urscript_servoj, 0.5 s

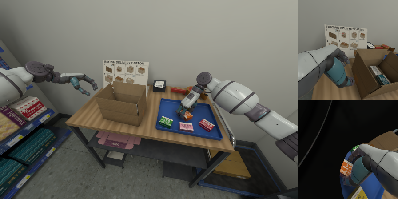R joints 82 50 -51 88 102 -95 -80, 692 -285 31, 1 -4 -100, -40 92 -4, 51, tips 22 21 153, 29 93 155, 5 93 155. L joints 108 66 -80 84 123 -51 4, 804 348 181, -16 -62 -77, -97 25 0, 55, tips 22 -21 153, 29 -96 154, 5 -96 154. Torso joints 430. Base. Camera 225 -5 536, 79 -4 -61, -6 -100 0
servoj([1.4390, 0.8648, -0.8816, 1.5427, 1.7818, -1.6575, -1.3914]) # right
rq_move(146) # right
set_thumb([0.022, 0.021, 0.153]) # right
set_index([0.029, 0.093, 0.155]) # right
set_middle([0.005, 0.093, 0.155]) # right
servoj([1.8848, 1.1467, -1.3998, 1.4694, 2.1529, -0.8908, 0.0662]) # left
rq_move(138) # left
set_thumb([0.022, -0.021, 0.153]) # left
set_index([0.029, -0.096, 0.154]) # left
set_middle([0.005, -0.096, 0.154]) # left
set_torso([0.430])
set_base([0.000, 0.000, 0.0000])

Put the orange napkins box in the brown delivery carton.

servoj([1.4820, 0.8597, -0.8565, 1.5673, 1.8057, -1.6880, -1.3118]) # right
rq_move(178) # right
set_thumb([0.022, 0.033, 0.152]) # right
set_index([0.029, 0.086, 0.154]) # right
set_middle([0.006, 0.087, 0.154]) # right
servoj([1.8843, 1.1474, -1.3995, 1.4696, 2.1536, -0.8908, 0.0653]) # left
set_thumb([0.022, -0.020, 0.153]) # left
set_index([0.030, -0.095, 0.154]) # left
set_middle([0.006, -0.096, 0.154]) # left
set_base([0.000, 0.000, 0.0001])
